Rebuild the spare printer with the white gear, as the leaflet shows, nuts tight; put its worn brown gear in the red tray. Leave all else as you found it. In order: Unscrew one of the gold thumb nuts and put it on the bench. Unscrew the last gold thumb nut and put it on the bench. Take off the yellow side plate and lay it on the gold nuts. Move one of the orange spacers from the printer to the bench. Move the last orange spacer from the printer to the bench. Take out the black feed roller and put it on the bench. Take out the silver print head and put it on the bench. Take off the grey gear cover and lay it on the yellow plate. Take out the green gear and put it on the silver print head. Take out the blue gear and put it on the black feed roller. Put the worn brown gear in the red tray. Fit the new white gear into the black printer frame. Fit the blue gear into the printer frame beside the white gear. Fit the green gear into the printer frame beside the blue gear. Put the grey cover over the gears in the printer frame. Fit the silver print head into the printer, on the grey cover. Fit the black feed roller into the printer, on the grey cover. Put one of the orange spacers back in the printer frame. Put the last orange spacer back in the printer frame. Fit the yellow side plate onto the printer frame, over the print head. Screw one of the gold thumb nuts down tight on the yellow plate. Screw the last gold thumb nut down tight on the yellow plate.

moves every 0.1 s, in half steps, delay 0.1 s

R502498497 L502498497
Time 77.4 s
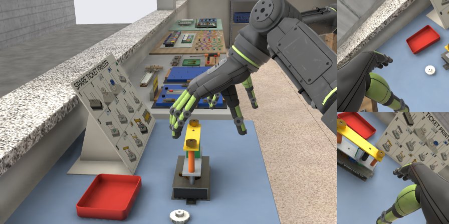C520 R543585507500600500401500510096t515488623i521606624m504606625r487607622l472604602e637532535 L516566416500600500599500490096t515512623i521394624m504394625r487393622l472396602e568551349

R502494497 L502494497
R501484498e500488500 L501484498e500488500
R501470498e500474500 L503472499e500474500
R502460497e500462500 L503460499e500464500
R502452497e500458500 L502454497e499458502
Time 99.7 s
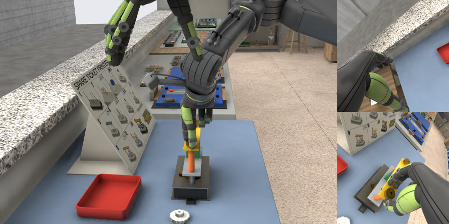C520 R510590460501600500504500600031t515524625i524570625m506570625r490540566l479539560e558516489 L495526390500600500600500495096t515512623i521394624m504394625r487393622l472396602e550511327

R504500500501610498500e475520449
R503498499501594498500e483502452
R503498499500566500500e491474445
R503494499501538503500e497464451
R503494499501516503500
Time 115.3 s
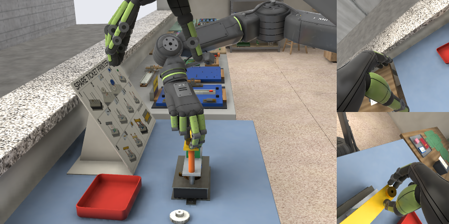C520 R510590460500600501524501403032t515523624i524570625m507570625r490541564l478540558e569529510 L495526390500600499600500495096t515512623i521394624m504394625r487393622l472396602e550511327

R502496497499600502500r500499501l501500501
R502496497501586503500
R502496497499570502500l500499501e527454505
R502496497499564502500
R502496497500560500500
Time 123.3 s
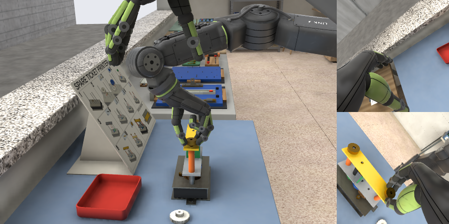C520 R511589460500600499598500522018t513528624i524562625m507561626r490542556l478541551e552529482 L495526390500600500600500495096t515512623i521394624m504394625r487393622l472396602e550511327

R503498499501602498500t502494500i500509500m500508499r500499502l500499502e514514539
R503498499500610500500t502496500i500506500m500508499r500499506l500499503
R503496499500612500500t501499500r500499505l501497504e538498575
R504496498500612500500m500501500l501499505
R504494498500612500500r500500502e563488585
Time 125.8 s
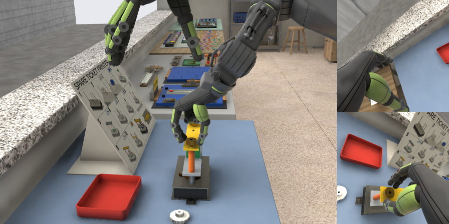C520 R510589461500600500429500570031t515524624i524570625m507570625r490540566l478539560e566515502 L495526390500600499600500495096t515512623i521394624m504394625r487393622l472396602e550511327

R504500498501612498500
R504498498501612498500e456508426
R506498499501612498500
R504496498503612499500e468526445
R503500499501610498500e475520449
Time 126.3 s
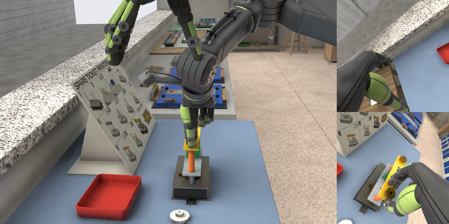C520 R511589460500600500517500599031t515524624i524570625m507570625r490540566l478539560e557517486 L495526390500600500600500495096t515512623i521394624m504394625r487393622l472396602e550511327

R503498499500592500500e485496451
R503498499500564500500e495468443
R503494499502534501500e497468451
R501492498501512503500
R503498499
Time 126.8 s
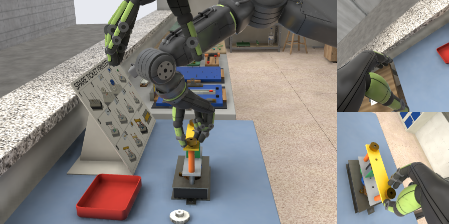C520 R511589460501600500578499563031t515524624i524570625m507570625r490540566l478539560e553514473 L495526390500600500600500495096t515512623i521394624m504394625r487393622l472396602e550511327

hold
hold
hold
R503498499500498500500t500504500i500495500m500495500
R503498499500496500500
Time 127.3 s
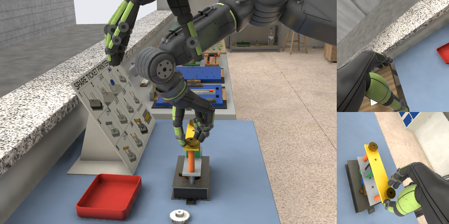C520 R511589460500600500578500562030t515524624i524569625m507569625r490540566l478539560e553514473 L495526390500600500600500495096t515512623i521394624m504394625r487393622l472396602e550511327

R503498499498494499500t500504500i500495500
R503498499500494500500t500503500i500495500m500495500e499510506
R503498499500494500500t500503500i500495500m500495500
R503498499500492500500t500499500i500495500m500495500
R503498499500484500500t500502499i500498499m500499499
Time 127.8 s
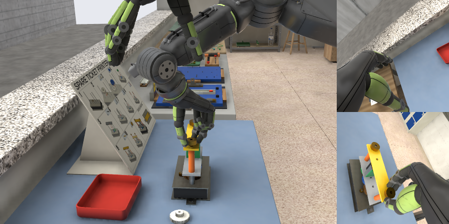C520 R511589460501600500574500567020t515527624i524562626m507563626r490540566l478539560e553514474 L495526390500600500600500495096t515512623i521394624m504394625r487393622l472396602e550511327

R503500499500472500500t500511497i499496498m499496498r500500498l501500498
R503498499500450500500t501519495i499493497m499494497r500500497
R503498499500428500500t501520494i499491497m499492497l501500497
R504498500500410500500r500500497
R503498502500398500500i498491497r500500497l501500498e521490553
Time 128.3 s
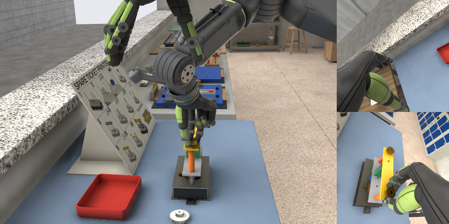C520 R511589460501600500537500593017t516530624i524561625m506562625r490540563l479539557e555511476 L495526390500600500600500495096t515512623i521394624m504394625r487393622l472396602e550511327

R503498502498394499500t500518494l501500498e525514578
R502498501497394501500t499518494r500500497l500500498e531516583
R502498501499394502500e539516585
R502498501499394502500r500501497l500500498
R502498501500394500500
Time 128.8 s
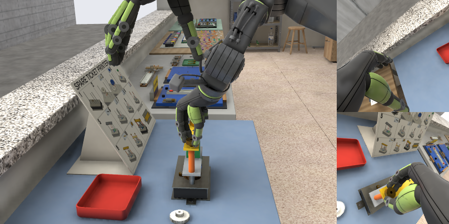C520 R510589460500600500441500581017t516530624i523562625m506562625r490540559l479539554e564511495 L495526390500600500600500495096t515512623i521394624m504394625r487393622l472396602e550511327

R502498501500396500500l500501498e561540591
R501498503500396500500t499518494m500491496r499501498
R502498504497400501500
R502498504497410501500
R501498503498422499500r500502499l500501499
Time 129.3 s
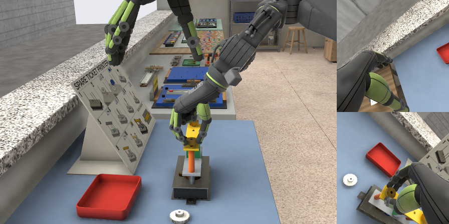C520 R511589460500600501400500496017t516530624i523562625m506562625r490541556l478540552e580519517 L495526390500600500600500495096t515512623i521394624m504394625r487393622l472396602e550511327

R501498503500430500500e519506514
R501498503500434500500
R501498503498436499500e504534512
R501500503498436499500e497558512
R501500503497432501500e490562505
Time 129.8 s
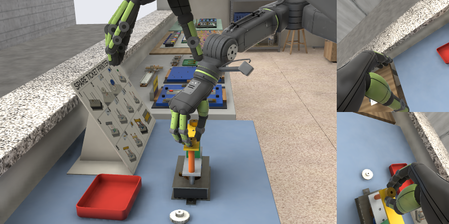C520 R511589460499600502428501431017t515530624i523562625m506562625r490543556l478541551e585527523 L495526390500600500600500495096t515512623i521394624m504394625r487393622l472396602e550511327

R501500503497426498500
R502498501497422498500
R500498500498412499500
R502498501501400498500e432516447
R502498501499394497500
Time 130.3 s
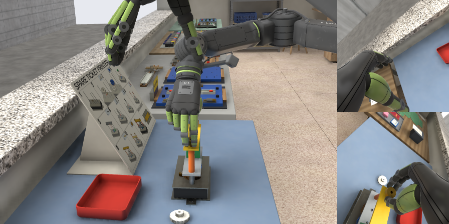C520 R511589460499600500491500400017t515530624i523562625m506563625r490543556l478541551e578536519 L495526390500600499600500495096t515512623i521394624m504394625r487393622l472396602e550511327

R501498498499392497500
R503498499498394499500e426508415
R503498499498394499500
R503498499499392497500e441498405
R504500498502392497500e454492411
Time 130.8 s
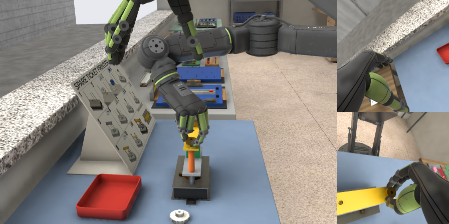C520 R511589460499600498580500440017t514530624i523561625m506563625r490543556l478541551e560538499 L495526391500600500600500495096t515512623i521394624m504394625r487393622l472396602e550510327

R504498498503394499500e467468424
R506496499501398498500e479448435
R504496500501418498500
R503498499501446498500e495480474
R504498498501472498500
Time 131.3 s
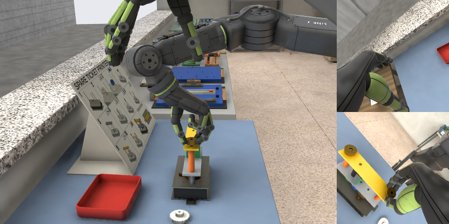C520 R511589460500600499596500527017t514530624i523561625m506562625r490543556l478541551e552528482 L495526390500600500600500495096t515512623i521394624m504394625r487393622l472396602e550511327

hold
R504498500
hold
R506496499t501517495
R506478499500506500500t501516496i499492498m500491497e502488497
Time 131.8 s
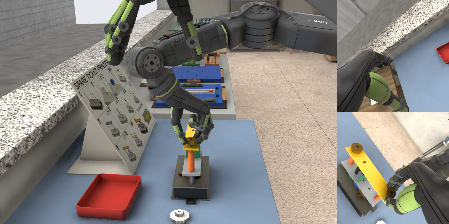C520 R511589460501600500595499531017t514530624i523561625m506562625r490543556l478541551e552528481 L495526390500600500600500495096t515512623i521394624m504394625r487393622l472396602e550511327

R507460500500516500500t501515496i499493498m500492497e507472497
R513458501500550500500i499494498m500493497e510476511
R520468505500586500500t501514496e517494541
R522482506500606500500e529502567
R524490507500612500500e543496583
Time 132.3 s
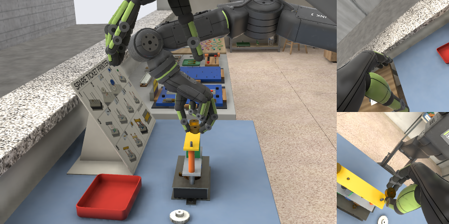C520 R514581460501600499599499485017t514529624i523561625m506562625r490543556l478541551e555523486 L495526390500600500600500495096t515512623i521394624m504394625r487393622l472396602e550511327

R525494506500612500500e558502597
R526498504498612499500e572516605
R526498504498614499500e584520603
R526498504500614500500e593510592
R526500504499614502500e601500581
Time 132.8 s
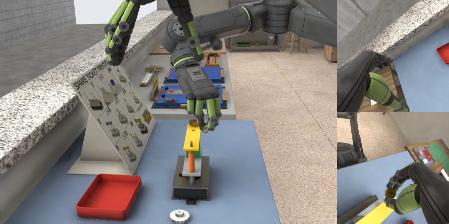C520 R520581462501600499534499406017t514529624i523561625m506562625r490543556l478541551e572525512 L495526391500600500600500495096t515512623i521394624m504394625r487393622l472396602e550511327

R526502504499612502500e601490564
R522502502499598502500
R521502501499580502500
R518504502499572502500
R520510503500570500500
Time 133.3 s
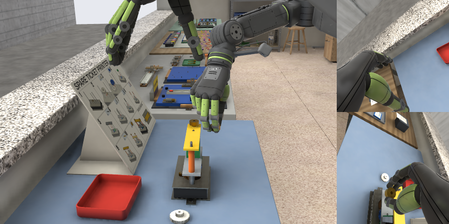C520 R526583464499600499446499416017t514529624i523561625m506562625r490543556l478541551e596523528 L495526390500600500600500495096t515512623i521394624m504394625r487393622l472396602e550511327

R522512502500566500500e530506512
R521514501500564500500e519526511
R523528505500562500500e512542512
R531556510502560501500e509548512
R539580512502550501500
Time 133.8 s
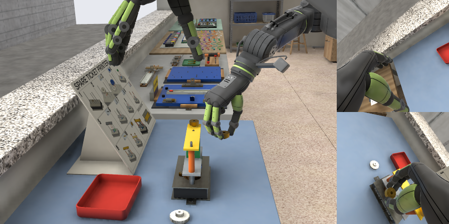C520 R531589466498600500408498462017t514529624i523561625m506562625r490543556l478541551e604528532 L495526390500600499600500495096t515512623i521394624m504394625r487393622l472396602e550511327

R539590512501536503500
R538592511501524503500
R530586509500516500500
R522574506500510500500
R512556503
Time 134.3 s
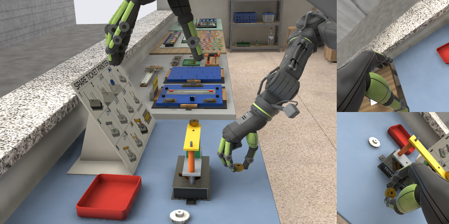C520 R540614469498600500401498488017t514529624i523561625m506562625r490543556l478541551e605538533 L495526391500600499600500495096t515512623i521394624m504394625r487393622l472396602e550511327

R506538499502502501500e490522496
R501516498
hold
R501496498
hold
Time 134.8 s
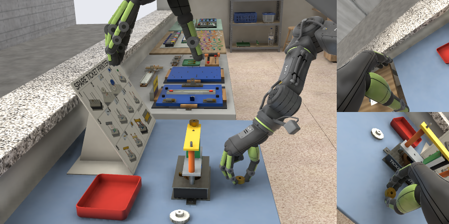C520 R541621469497600501401497490017t514529624i523561625m506562625r490543556l478541551e603543532 L495526390500600499600500495096t515512623i521394624m504394625r487393622l472396602e550511327

R502500497
R501506494t502513496
R502510492
R504508493
R502504497
R501502498
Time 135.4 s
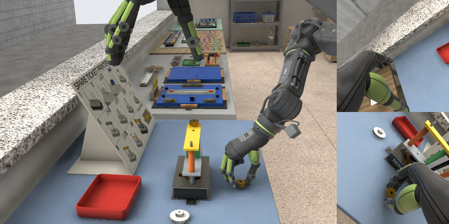C520 R541624468497600501401497490017t515529624i523561625m506562625r490543556l478541551e601544532 L495526390500600499600500495096t515512623i521394624m504394625r487393622l472396602e550511327

R502500497498500499500
hold
hold
hold
Rt501512497i499495499m500495498
Rt500505499i500498499m500498499
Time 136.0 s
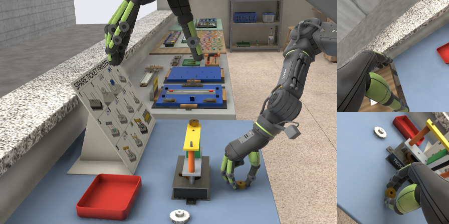C520 R541624468498600500401498490017t515529624i523561625m506562625r490543556l478541551e601544532 L495526390500600499600500495096t515512623i521394624m504394625r487393622l472396602e550511327

Rt500499500i500501500m500501500
Rt500497500i500503500m500503500
Rt500495500i500505500m500504500
Rt500493500i500509500m500508500r500498504l500500502
Rt500496500i500507500m500506500l500499503
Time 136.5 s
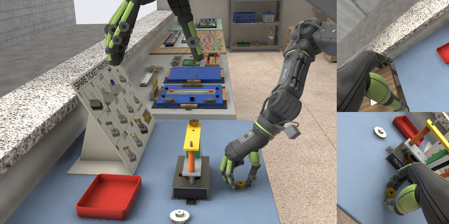C520 R541624468498600500401498490024t515526624i524564625m506565625r490543556l478541551e601544532 L495526390500600499600500495096t515512623i521394624m504394625r487393622l472396602e550511327

Rr500498507l501498506
R501496498r500500504
R500482500502504501500r500500504l500500503
R499462502502510501500r500500502l500500502
R489444510500538500500r500500502l500500502
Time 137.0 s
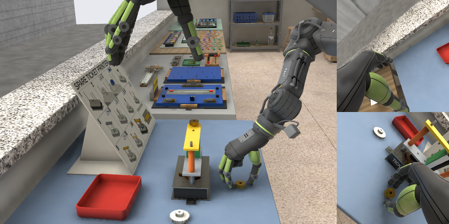C520 R541623469498600501400498491034t515522624i524571625m506571625r490541563l479539557e602543532 L495526390500600499600500495096t515512623i521394624m504394625r487393622l472396602e550511327

R476434520500574500500r500500502
R468436525501594498500e426478471 Le499502502
R466444529501602498500r500499501l501500501e413476458
R465448530501606498500e417478456
R465448530500606500500e424484451
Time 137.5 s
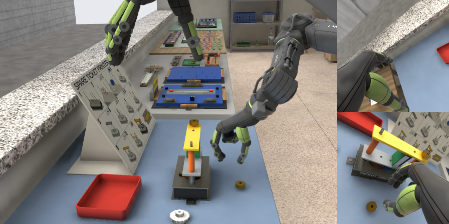C520 R534606475499600501422499563034t515522624i524571625m506571625r490541566l479539559e585538524 L495526390500600499600500495096t515512623i521394624m504394625r487393622l472396602e550511327

R465448530502606501500e432484451
R467450531501606498500e438464448
R468448530501606498500e444434442
R467448531501604498500e453418439
R465448530502604501500e460428438
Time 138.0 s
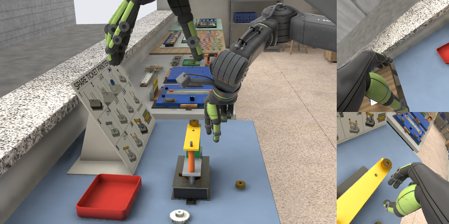C520 R525594483501600500501500600034t515522624i524571625m506571625r490540566l479539560e573529514 L495526391500600499600500495096t515512623i521394624m504394625r487393622l472396602e550511327

R465448530502604501500e466454444
R468458530500602500500e467476447
R471470529499596502500e468498457
R480494521501568503500e474504465
R491522511500534500500e480504471
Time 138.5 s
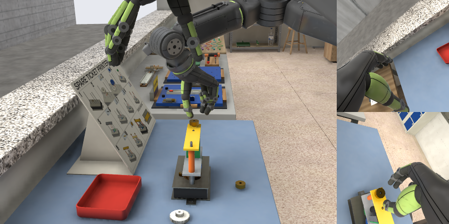C520 R515582492500600499587500549034t515522624i524571625m506571625r490540566l479539560e563518498 L495526390500600499600500495096t515512623i521394624m504394625r487393622l472396602e550511327

R498520503500512500500e486502480
hold
hold
hold
R503508499
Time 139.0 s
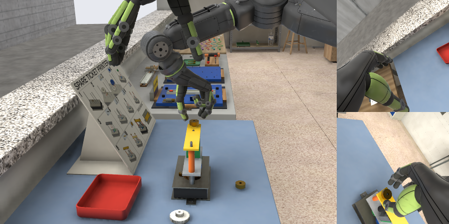C520 R514586493501600499591500541034t515522624i524571625m506571625r490540566l479539560e561518496 L495526390500600499600500495096t515512623i521394624m504394625r487393622l472396602e550511327

R502516497
R502518497e494506491
R501512498e495502490
R504504498
R504500498
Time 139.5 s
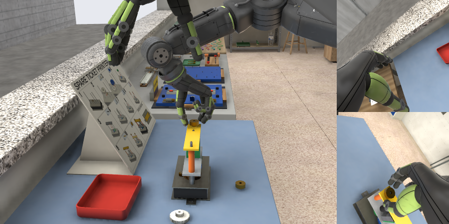C520 R514590493501600499591500541034t515522624i524571625m506571625r490540566l479539560e561519495 L495526390500600499600500495096t515512623i521394624m504394625r487393622l472396602e550511327

hold
hold
Rt500504500i500496500m500496500
R501498498501496503500
R503496499501494503500t500504500i500496500m500496500
R503496499500494500500t500504500i500496500m500496500
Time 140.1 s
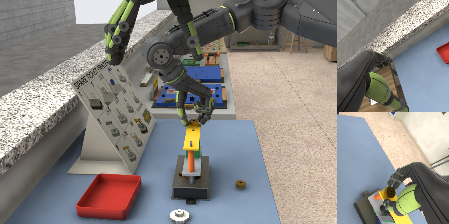C520 R514590493500600500591500542029t515525624i524568625m506568625r490540566l479539560e561519495 L495526390500600499600500495096t515512623i521394624m504394625r487393622l472396602e550511327

R503496499500494500500i500496500m500496500
R504498498500492500500t500503500i500496500m500496500
R503496499500484500500t500504500i500496500m500496500
R501496498500474500500t500499500i500496500m500496500
R502498497500450500500i500495500m500501500
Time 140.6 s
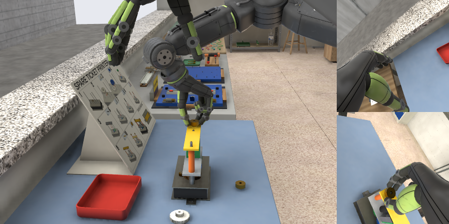C520 R514590493500600499586501550020t515528624i524563625m506564625r490540566l479539560e561518496 L495526390500600499600500495096t515512623i521394624m504394625r487393622l472396602e550511327

R504498498500426500500t500507498i499497499m500497498
R503498499500408500500t501522494i498492497m500492496r500500498l500500498e528484531
R501498498500396500500t503533488i497486494m499486494r500500497e539500552
R501498498500390500500t503533486i498484493m499486494l501500497e548516567
R502498501499388502500i498482493r500500497e561530577
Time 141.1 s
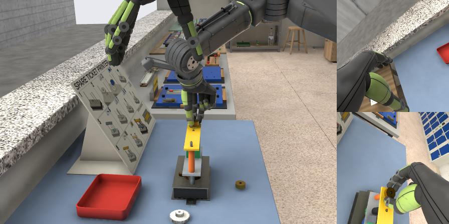C520 R514590493500600499520500598016t516531624i523563626m505561624r490540564l479539558e571515508 L495526390500600500600500495096t515512623i521394624m504394625r487393622l472396602e550511327

R502498501499388502500m500486494r500500497l501500498e570538578
R502496501500390500500t501531487l500500498e577542573
R500496500500390500500r500500497l500500498
R500496500500390500500
R500496500499396502500r500501497l500501498e582528546
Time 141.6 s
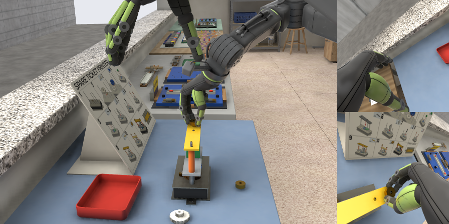C520 R514590493501600500425501566015t517531624i525561625m505560624r490540560l479539555e593525527 L495526390500600500600500495096t515512623i521394624m504394625r487393622l472396602e550511327

R500496500499404502500
R500496500499414502500
R500496500499422502500t500531487r499501498l500501498
R500496500499428502500
R500496500498430499500
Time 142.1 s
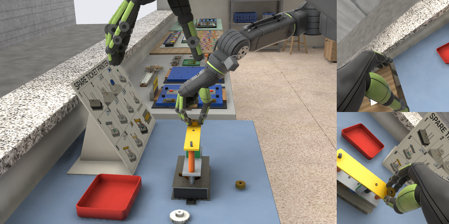C520 R514590493500600501400500494015t517531624i525561625m505560624r490541557l479541553e604530532 L495526391500600499600500495096t515512623i521394624m504394625r487393622l472396602e550511327

R498496499498432499500t499531487r500502499l500501499
R498496499500432500500e483518497
R500496500500428500500e471530494
R500496500498418499500
R498496499498410499500
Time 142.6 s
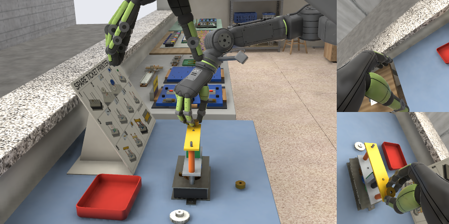C520 R514590493500600501426501433014t516531624i525561625m505560624r490543556l478542551e602535532 L495526390500600499600500495096t515512623i521394624m504394625r487393622l472396602e550511327

R499496497498400499500
R499496497498392499500
R499496497498388499500
R500496496500388500500e400502429
R502498497501388498500
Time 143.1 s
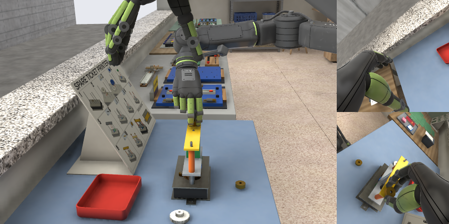C520 R514590493499600500523500403014t516532624i525561625m505561625r490543556l478542551e577538518 L495526390500600499600500495096t515512623i521394624m504394625r487393622l472396602e550511327

R502496497501388498500e414494419
R502496497502392497500e432484423
R502496497502400497500t499529487i496483493m501485493e452468433
R502496497501416498500e466462449
R504496498501438498500
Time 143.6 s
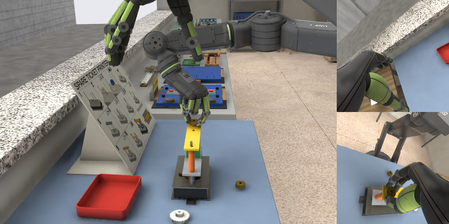C520 R514590493499600499591501458014t515532624i525561625m505561625r490543556l478542551e563534504 L495526390500600499600500495096t515512623i521394624m504394625r487393622l472396602e550511327

R504496498501460498500e488486478
R502496497501482498500t501528488i496484494m500486493
R502496497t500521492i497489496m500489495
R502496497502500501500t501523492i496488496m500488495
Rt501521493
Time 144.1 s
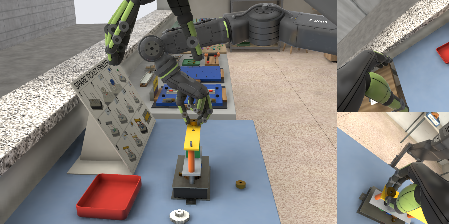C520 R514590493500600499599500489015t513531624i525561625m506562625r490543556l478542551e561530500 L495526391500600499600500495096t515512623i521394624m504394625r487393622l472396602e550511327

Rm500489495
R502496497500502500500t501512497i499493498m500494498
R502496497500506500500t500502500i501499500m500499500
R502498497500518500500t500499500i501502500m500502500
R502498497500536500500t500497500i500504500m500504500
